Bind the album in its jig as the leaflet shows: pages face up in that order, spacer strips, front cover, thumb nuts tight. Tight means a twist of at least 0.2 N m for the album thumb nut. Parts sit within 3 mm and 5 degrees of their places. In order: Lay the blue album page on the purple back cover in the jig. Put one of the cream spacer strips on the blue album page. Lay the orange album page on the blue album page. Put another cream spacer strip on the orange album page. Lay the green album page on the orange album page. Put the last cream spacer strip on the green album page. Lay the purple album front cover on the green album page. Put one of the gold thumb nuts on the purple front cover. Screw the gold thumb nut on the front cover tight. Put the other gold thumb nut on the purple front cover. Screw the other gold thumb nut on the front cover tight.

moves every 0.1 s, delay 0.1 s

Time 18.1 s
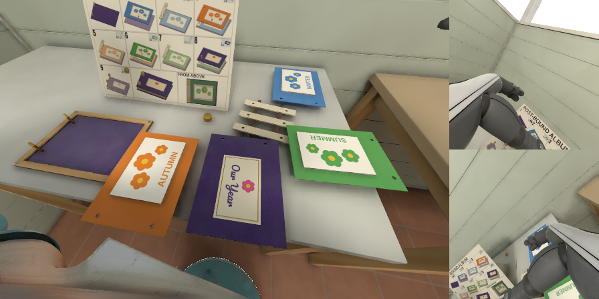C554 R566507299409515539542534584096t515488623i521606624m504606625e624554230 L440475308545525586585516450096t515512623i521394624m504394625e376496236 E519554

hold
E490500
E467501
E442502
E430502
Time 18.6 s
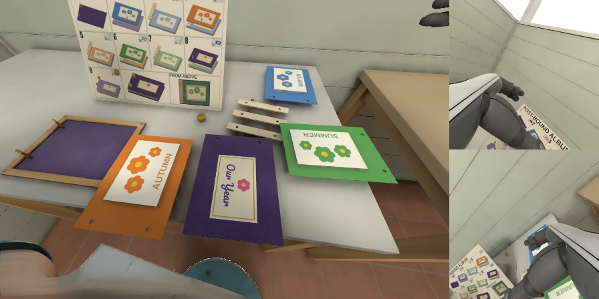C554 R558507307405515529532534588096t515488623i521606624m504606625e623554244 L432475300535525590590516460096t515512623i521394624m504394625e377496222 E512554

E440501
hold
hold
hold
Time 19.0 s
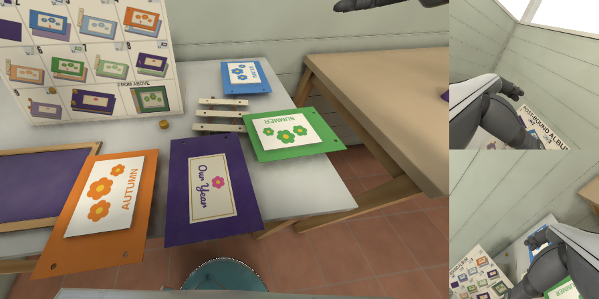C554 R542507317402515509514534593096t515488623i521606624m504606625e618554269 L420475286517525595596516479096t515512623i521394624m504394625e381496198 E501554

hold
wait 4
L501502501499501499500
L503506503498503496500
L506510504496505494500e497503501
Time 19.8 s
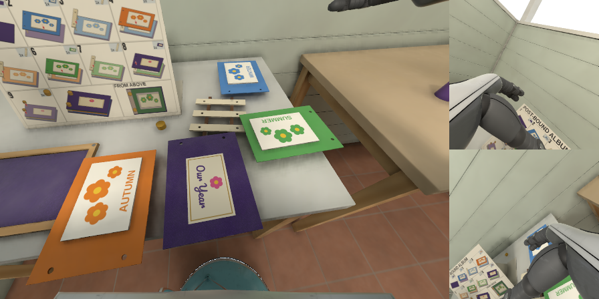C554 R541507317402515508513534593096t515488623i521606624m504606625e618554270 L419476285516525595597515480096t515512623i521394624m504394625e381496197 E500554

L508514505495507491500e497504500
L512517506494510487500e496506501
L516520506492512484500e494507503
L520522506490514481500e493508505
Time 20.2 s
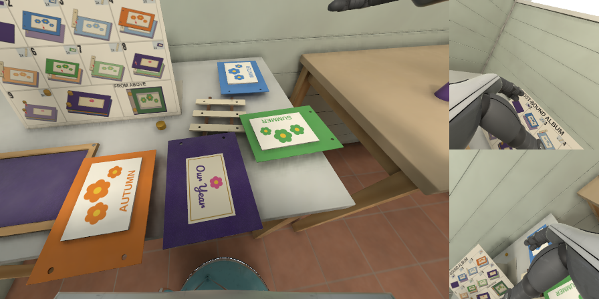C554 R541507317402515508513534593096t515488623i521606624m504606625e618554270 L423481287529529591595501469096t515512623i521394624m504394625e380498198 E500554

L524522504489516478500e492510505
L529521501488517474500e491511506
L533518497488518470500e490512507
L536513493486519466500e489514508
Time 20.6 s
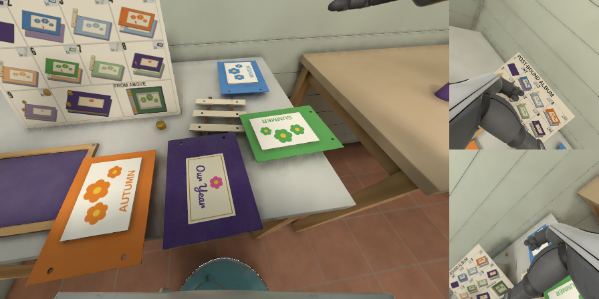C554 R541507317402515508513534593096t515488623i521606624m504606625e618554270 L435490288558527577581466452096t515512623i521394624m504394625e377501200 E500554

L537506490485519463500e490514509
L536497488484518459500e490515511
L534488485482518456500e489516512
L528479484480517453500e489517513
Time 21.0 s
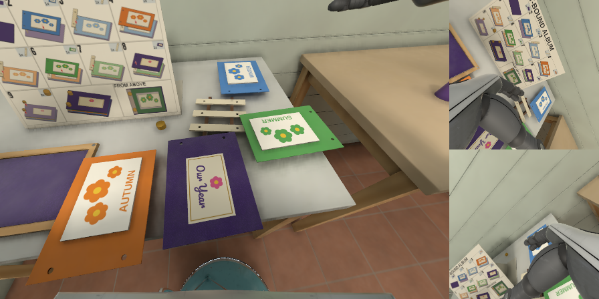C554 R541507317402515508513534593096t515488623i521606624m504606625e618554270 L451492284584501554535422448096t515512623i521394624m504394625e373507203 E500554

L520470487478516451500e489518515
L511464492476514449500e490518516
L501460498473513448500e490518517
L490460505471511448500e491519518
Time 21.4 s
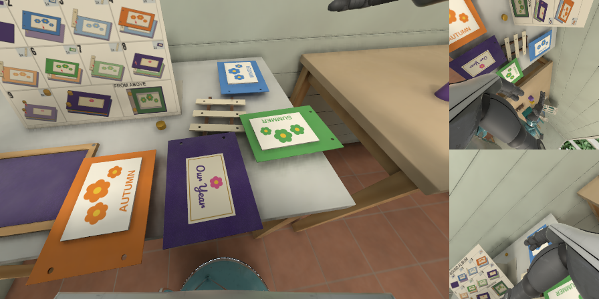C554 R541507317402515508513534593096t515488623i521606624m504606625e618554270 L460476278575450543454413481096t515512623i521394624m504394625e368515210 E500554

L480464515468510449500e492519519
L473472525465509450500e493519520
L469482534462507452500e494518520
L469495541459506455500e496515520
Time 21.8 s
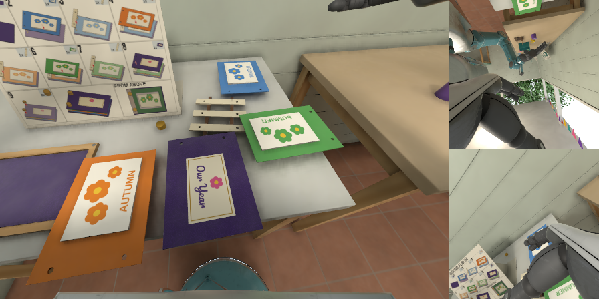C554 R541507317402515508513534593096t515488623i521606624m504606625e618554270 L450462286536434566407470521096t515512623i521394624m504394625e365523218 E500554

L472509546457506458500
L476522547455506462500
L483534545455506466500e498513519
L491544541454506470500
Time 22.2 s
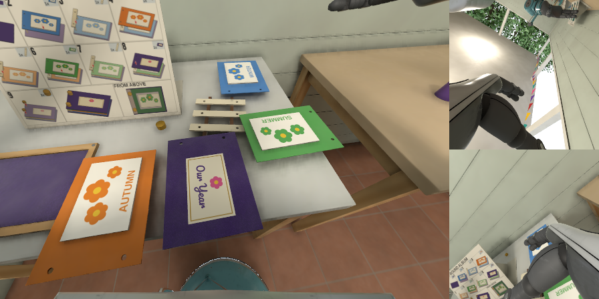C554 R541507317402515508513534593096t515488623i521606624m504606625e618554270 L437469307514473595413543524096t515512623i521394624m504394625e364528226 E500554

L500552534454506474500
L507556525455506478500e501511517
Re500499497 L513557515457507482500e501506514
L516556507459508485500e501506515
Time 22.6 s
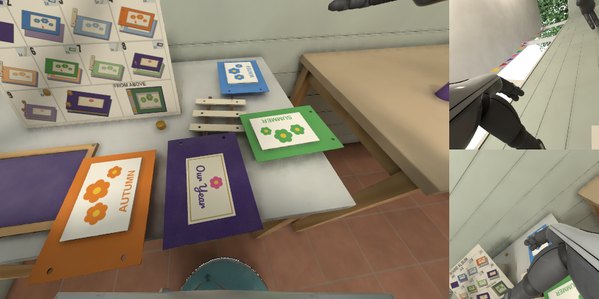C554 R541507317402515508513534593096t515488623i521606624m504606625e618554270 L438490319521525594435575494096t515512623i521394624m504394625e364533233 E500554

L519553500461508488500e501507515
L520548494463508491500
L520541487467508493500
L518536484471508495500
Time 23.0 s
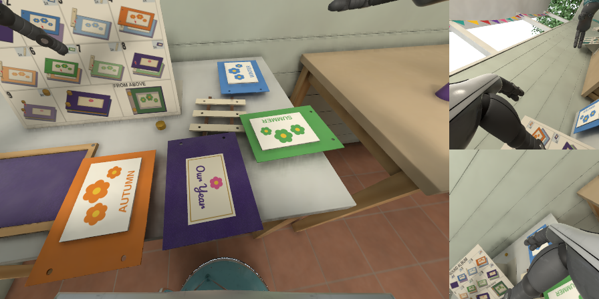C554 R541507317402515508513534593096t515488623i521606624m504606625e618554270 L446514318539567563446572457096t515512623i521394624m504394625e364535239 E500554

L516530484475507497500
L513524484478506498500e502502509
L511518485482506498500e501501506
L508513487487505499500e501500504
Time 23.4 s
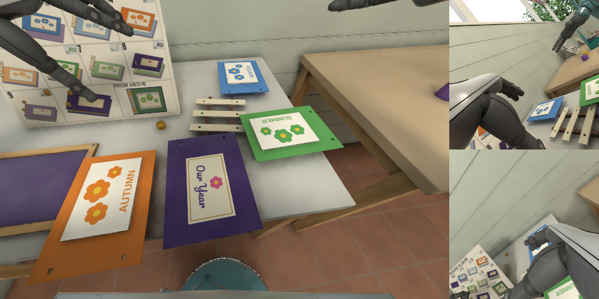C554 R541507317402515508513534593096t515488623i521606624m504606625e618554270 L453528310548582530445555438096t515512623i521394624m504394625e365537243 E500554

L505509491491503500500
L503504495495502500500
hold
hold
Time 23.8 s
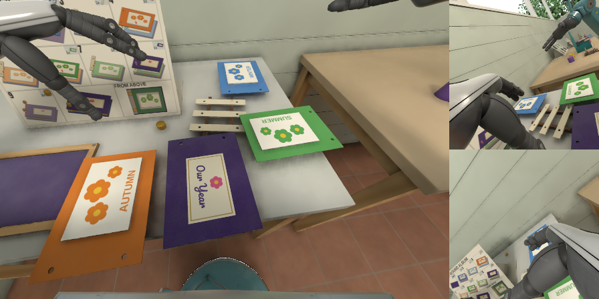C554 R541507317402515508513534593096t515488623i521606624m504606625e618554270 L456532306550585515442546433096t515512623i521394624m504394625e366537245 E500554

hold
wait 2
R498499498499499501500
R495498495498497503500e501499500
R492497491497495505500e502499498
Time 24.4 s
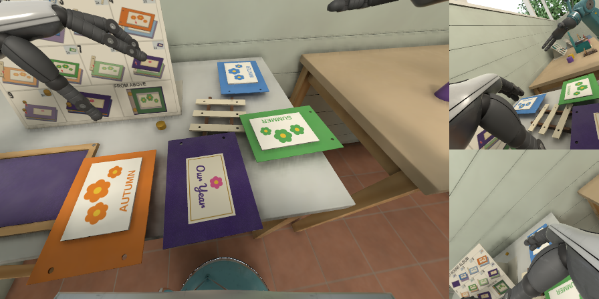C554 R541507317401514507512535593096t515488623i521606624m504606625e618554270 L456532306550585515442546433096t515512623i521394624m504394625e366537245 E500554

R490495488495493507500e502499498
R488493484493491509500e501498498
R487492481491489510500e502498498
R486490478489488512500e503497497
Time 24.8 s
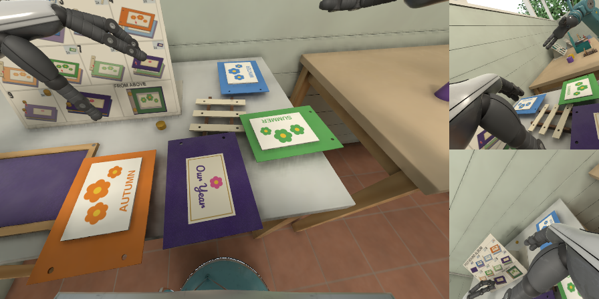C554 R535503309400501493494545589096t515488623i521606624m504606625e619553269 L456532306550585515442546433096t515512623i521394624m504394625e366537245 E500554

R486486475486487514500e503497497
R487483473483485516500e503497497
R489480472481484517500e503497497
R492477472478484518500e504497496
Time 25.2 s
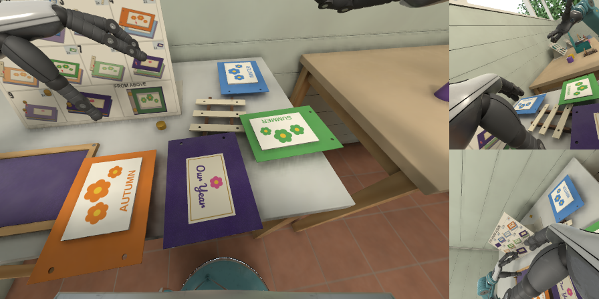C554 R531497299405479477469558576096t515488623i521606624m504606625e620552268 L456533306550585515442546433096t515512623i521394624m504394625e366537245 E500554

R496474473475483519500e504497495
R499471476471483520500e505498495
R503469481467483521500e504497495
R507467487465483521500e504496495
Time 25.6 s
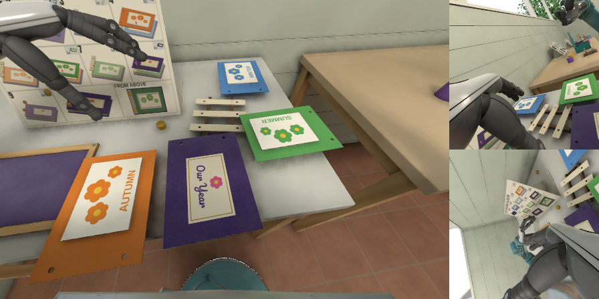C554 R530482287426439474433567532096t515488623i521606624m504606625e622550266 L456533306550585515442546433096t515512623i521394624m504394625e366537245 E500554

R510467493462483520500e505496494
R513469502459483520500e504496494
R514472511456483520500e504496494
R515476519454485519500e505496493
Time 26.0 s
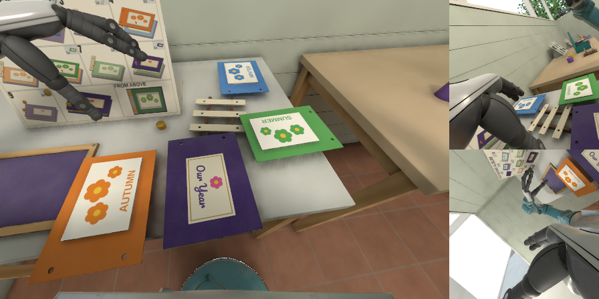C554 R535469288448414499415551484096t515488623i521606624m504606625e624548264 L456533306550585515442546433096t515512623i521394624m504394625e366537245 E500554

R515483528451486518500e506495492
R515492535449487517500e506494491
R513502539447488516500e506494490 L500500500
R510513540447490515500e506494490
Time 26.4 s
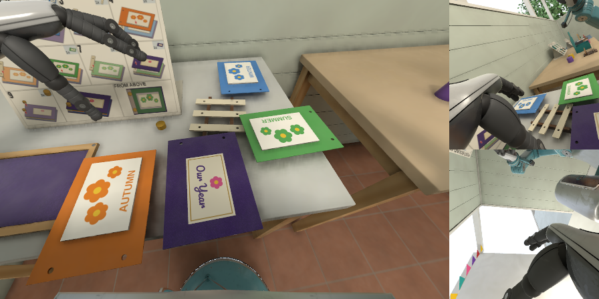C554 R543464305466427560417493445096t515488623i521606624m504606625e626545259 L456532306550585515442546433096t515512623i521394624m504394625e366537245 E500554

R507523539447491514500
R505533537447491513500
R503541530447492512500e505494489
R500547522449494511500
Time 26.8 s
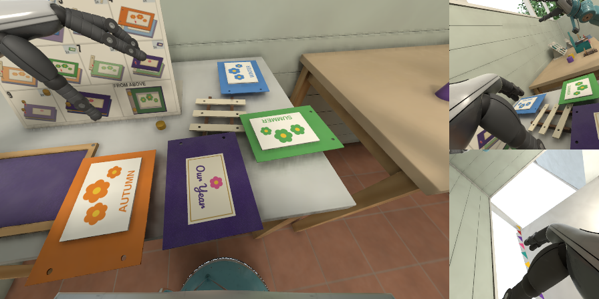C554 R545476320466475591429444458096t515488623i521606624m504606625e628542256 L456532306550585515442546433096t515512623i521394624m504394625e366537245 E500554

R498551514451494509500
R497552507453495508500
R497551499455496506500
R496548492458496505500
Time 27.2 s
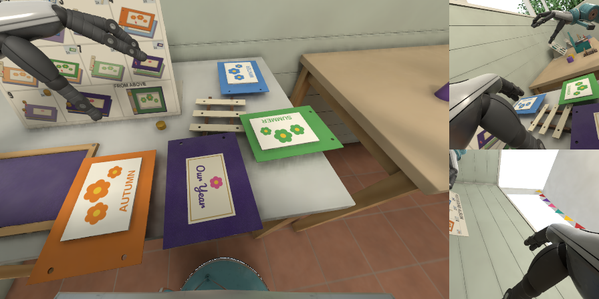C554 R544503325458541581440420509096t515488623i521606624m504606625e630540251 L456532306550585515442546433096t515512623i521394624m504394625e366537245 E500554

R497545487461496504500
R497540483464497503500
R498535481468498502500
R498529480472498502500
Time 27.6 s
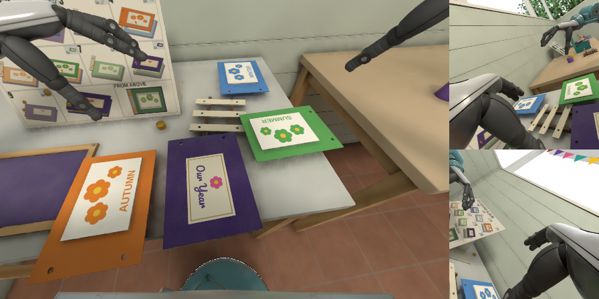C554 R542522317452574547443432547096t515488623i521606624m504606625e632539248 L456532306550585515442546433096t515512623i521394624m504394625e366537245 E500554

R498524481475498501500
R499519482479498500500
R499514485484498500500e501497497
R500510489489499500500e501496496
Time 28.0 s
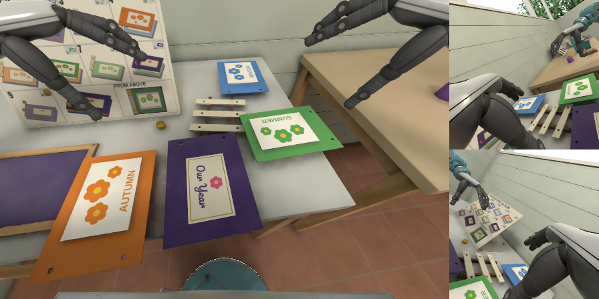C554 R542530309450583524443448563096t515488623i521606624m504606625e632538247 L456533306550585515442546433096t515512623i521394624m504394625e366537245 E500554

R500506493493499500500
R500503496496500500500
hold
R500500500500500500500
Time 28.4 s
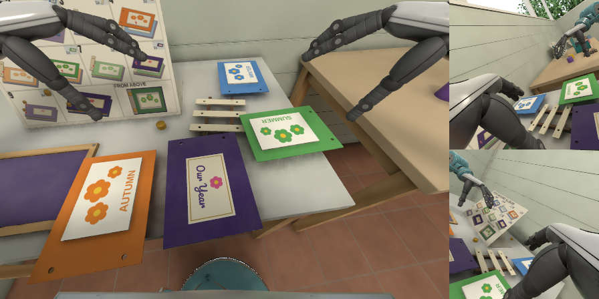C554 R542533306450585515442454567096t515488623i521606624m504606625e632537245 L456533306550585515442546433096t515512623i521394624m504394625e366537245 E500554

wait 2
Lm500501500
Li498500500m500515500
Li496500500m500547485
Li495500500m501555465
Lm502542453
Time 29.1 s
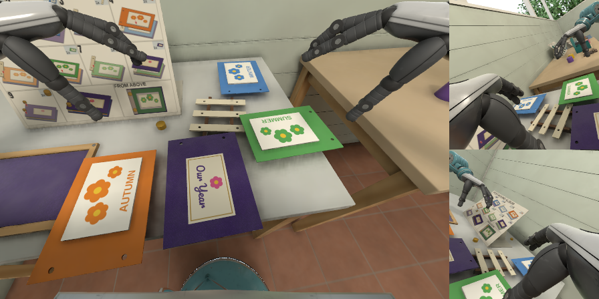C554 R542533306450585515442454567096t515488623i521606624m504606625e632537245 L456533306550585515442546433092t515512623i519394624m504414624e366537245 E500554

Li498500500m502518464
hold
hold
hold
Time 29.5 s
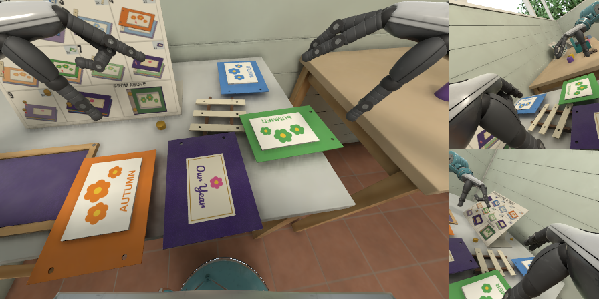C554 R542533306450585515442454567096t515488623i521606624m504606625e632537245 L456533306550585515442546433071t515512623i516395624m506456576e366537245 E500554

Rm500499500
Ri498500500m500485500
Ri496500500m500453485
Ri495500500m501445465
Rm502458453
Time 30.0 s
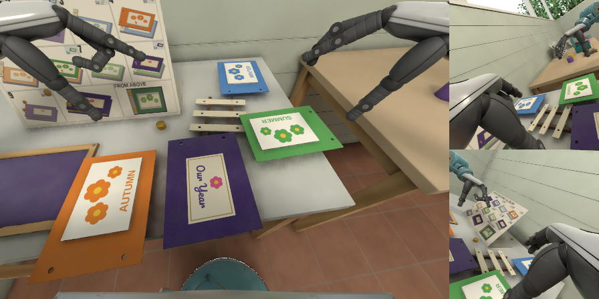C554 R542533306450585515442454567086t515488623i518605624m504573619e632537245 L456533306550585515442546433071t515512623i516394624m506457575e366537245 E500554

Ri498500500m502482464
hold
hold
hold
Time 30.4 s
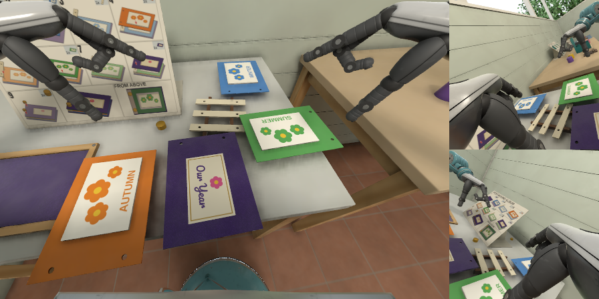C554 R542533306450585515442454567072t515488623i516605624m506544576e632537245 L456533306550585515442546433071t515512623i516394624m506457575e366537245 E500554

R500497499 L500497499
R500490498e498498503 L500490498e502498502
R500481498501500500500e496495505 L500481498501500500500e504495504
R500475498e494493508 L500475498e506493507
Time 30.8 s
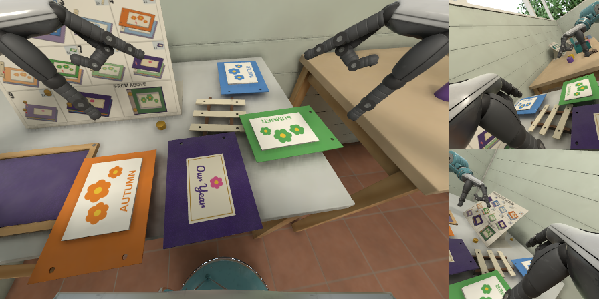C554 R542532306450585515442454567072t515488623i516606624m506544575e632538247 L456532306550585515442546433071t515512623i516394624m506457575e366538246 E500554

R500475499e493493509 L500475499e507493509
R500477501e493491508 L500478501e507492508
R500481501e493490505 L500481501e507491505
R500483501e493490503 L500483501e507491503
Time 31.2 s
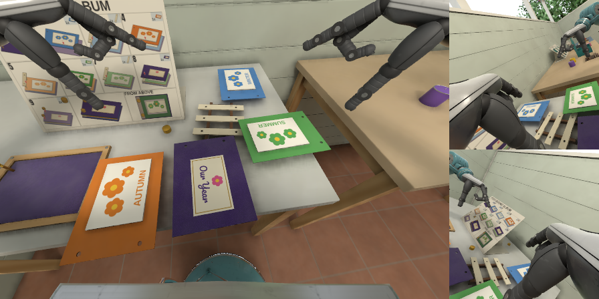C554 R542530311450585516442453567072t515488623i516606624m506544575e628544256 L456530311550585516442547434071t515512623i516394624m506457575e370544255 E500554

R500488502e494491500 L500487502e506491500
R500495503499500500500e495498501 L500495503499499500500e505498501
Re497502503
hold
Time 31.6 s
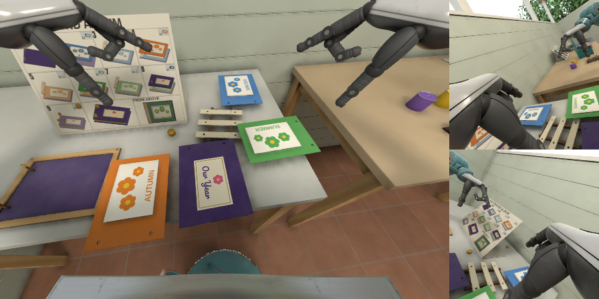C554 R542534316449585515442454567072t515488623i516606624m506544575e626550260 L456534316550585515442546433071t515512623i516394624m506457575e372550260 E500554

hold
hold
R504505510500503497500t500502501i500498501 L510505506499496502500t500498501i500502501
R509513524499505495500t500508501i500492501 L520513516498491505500t500492501i500508501
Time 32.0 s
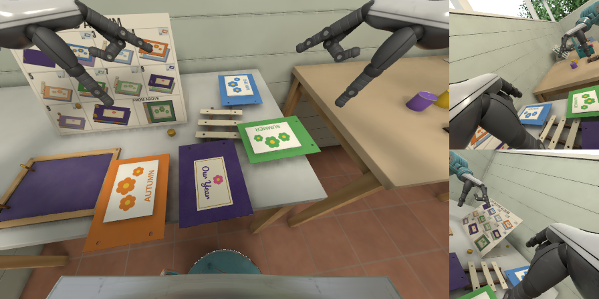C554 R542533316450585515442454567072t515488623i516605624m506544575e626549261 L456533316550585516443546432071t515512623i516394624m506457575e373550262 E500554

R515520536497508493500t500511501i500489501 L531521524497486508500t500489501i500511501
R518524543496510491500t500513501i500488500 L538524529496482509500t500487501i500512500
R519526548496512490500t500510501i500487492 L542525532496480509500t500490501i500513492
R519527550496512490500t500505499i500486485 L543526533495480509500t500495499i500514485
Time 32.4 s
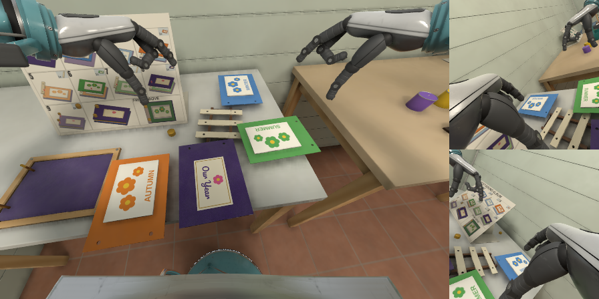C554 R549542332462591516446464576052t515501626i516592625m506544575e622551267 L469543326536591520454536419051t515499626i516408625m506457575e386550281 E500554

R519527550495512490500t500501497i500489484 L543527534494480509500t500499497i501511484
R520527550495512490500t500504493i500497492 L543528534494479509500t500495493i500503492
R520528550495512490500t500510486i500498496 L543528534493479509500t500490486i500502496
R520528550494512490500t500511484 L543528534492479508500t500489484
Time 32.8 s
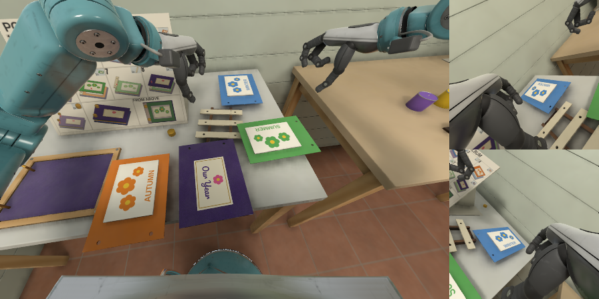C554 R556553350476596514454476586041t516505623i516578609m506544575e617552275 L485553339521596519473524407040t516495623i516422609m506457575e405549294 E500554

R520527551494512490500t500509495i500496498m500500499 L543528535492480507500t500491495i500504498m500500499
R519527550494512491500t500509503i501490497m500500497 L542528535492480506500t500491503i501510497m500500497
R518525547494511492500t500500498i500501500m500500499 L539526532492481505500t500500498i500499500m500500499
R517522543495510493500t500502496i500498500 L535524528492483504500t500499496i500502500e562485499
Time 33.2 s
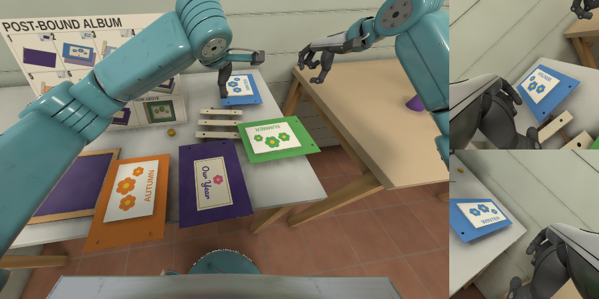C554 R565565371491599507467490594026t516518613i517574607m506544574e606550286 L502565353506599510499510400025t516482613i517426607m506456574e434546303 E500554

R513517534496508494500t500497494i499506501m500500502 L527519522494487503500t500504494i499494501m500500502e550481496
R510513524498506495500t500498497m500500501 L518513517496490501500t500502497m500500501e537483494
R505507513499504497500t500498498 L509507509e520490497
L503503504
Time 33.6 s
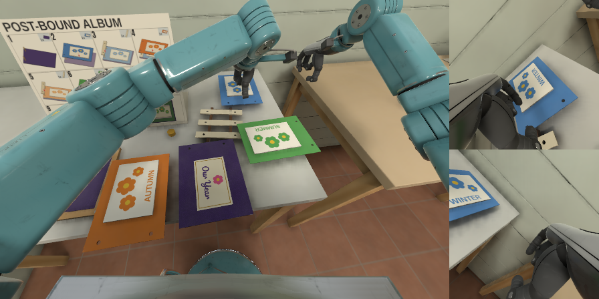C554 R571573385499600500477500597027t516517608i516576607m506544574e593546295 L513573363500600500519500402028t516483608i516424607m506457574e456539301 E500554

R500499501
R501499500501500500500
R501500500
hold
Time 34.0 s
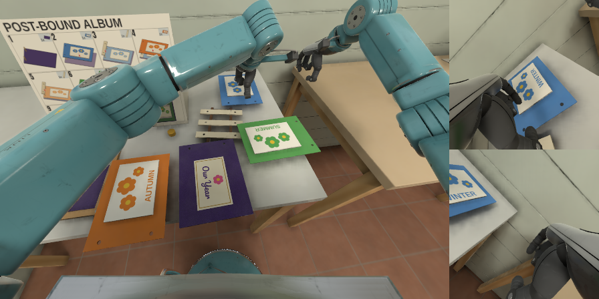C554 R572573386500600500479500598029t516517607i516577607m506544574e592545295 L514574364500600500520500402029t516483607i516423607m506457574e457538301 E500554

hold
B500495506
B499485516
B499474527
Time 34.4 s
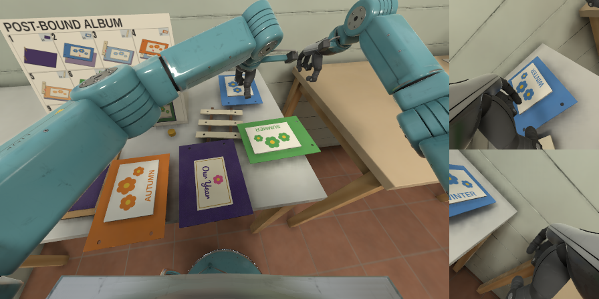C554 R572573386500600501479499598029t516517607i516577607m506544574e593545295 L514574364501600500520500402029t516483607i516423607m506457574e457539301 E500554

L502500499500500501500 B499465537
B499456546
B499449554
B500443561
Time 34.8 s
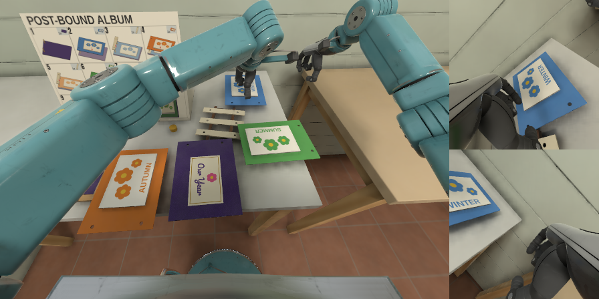C554 R572573386500600500479500598029t516517607i516577607m506544574e592545295 L514574363500600500520500402029t516483607i516423607m506457574e458538301 E500554

B500438566
L500500501 B500435569
B500434570
B500434569
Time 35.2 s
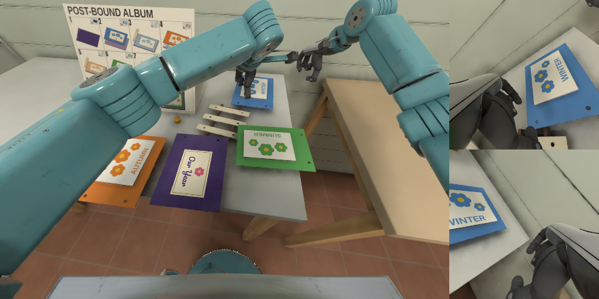C554 R572573386500600500479500598029t516517607i516577607m506544574e593545298 L514574364500600500520500402029t516483607i516423607m506457574e458538300 E500554

B500437567
B500441563
B500446558
B500452551
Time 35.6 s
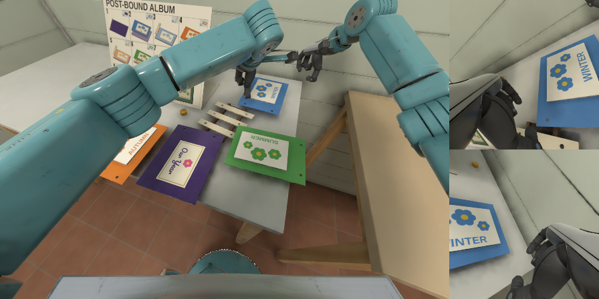C554 R572573386500600500479500598029t516517607i516577607m506544574e592545295 L514574364500600500520500402029t516483607i516423607m506457574e457538301 E500554

B499460542
B499470532
B499480522
B500490511
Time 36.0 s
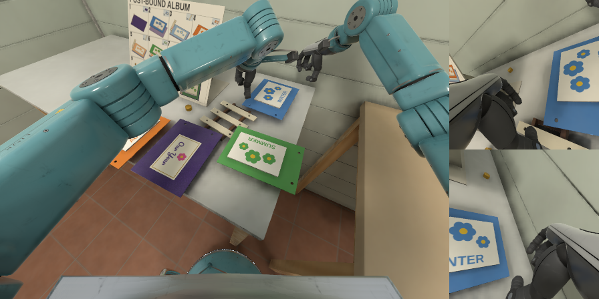C554 R572574386500600500479500598029t516517607i516577607m506544574e592545295 L514574364500600500520500402029t516483607i516423607m506457574e457538301 E500554

hold
hold
hold
hold
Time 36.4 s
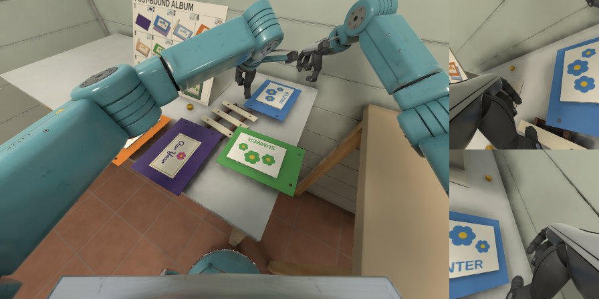C554 R572573386500600501479500598029t516517607i516577607m506544574e592545295 L514574364500600500520500402029t516483607i516423607m506457574e458538301 E500554

R501502500 L501502500
R502510498 L504509500e502501499
R504518497 L508518499e503501498
R505526496500501500500 L509525499e505501499
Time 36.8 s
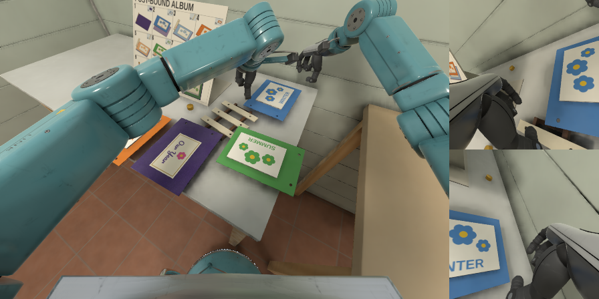C554 R572575386500600501479499598029t516517607i516577607m506544574e593546295 L515575364500600500520500402029t516483607i516423607m506457574e458539301 E500554

R505529496 L508528500e505505498
R503526498 L505525500e504509498
R501519499 L503519499
R500510499 L500510500
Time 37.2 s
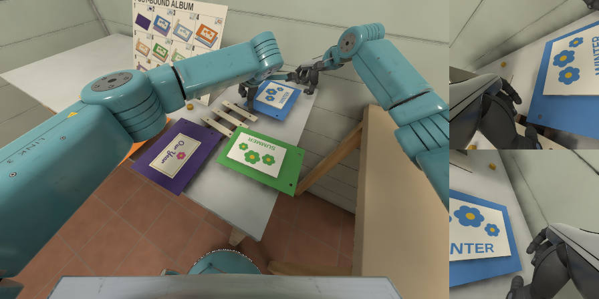C554 R574586384500600501480499598029t516517607i516577607m506544574e595552292 L518586363500600500520500402029t516483607i516423607m506457574e460540300 E500554

R500504500499500500500
hold
hold
R495500499t500504499i500498500 L504501500t500496499i500502500
